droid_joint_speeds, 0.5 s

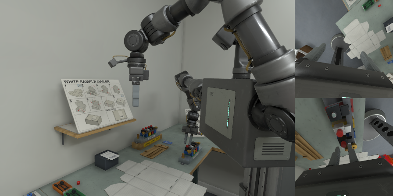R joints -22 107 -96 114 40 9 36, 51 -576 120, 22 24 -95, -76 65 -1, 25. L joints 154 -6 -135 96 -27 58 -160, 458 10 517, 0 0 -100, 0 -100 0, 110. Torso joints 837. Camera 467 640 605, -8 -99 -12, -100 8 3

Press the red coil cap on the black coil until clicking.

[-0.06, 0.14, 0.38, 0.35, -0.60, -0.72, 0.09, 0.91, 0.00, 0.00, 0.00, 0.00, 0.00, 0.00, 0.00, 0.00, 0.000]
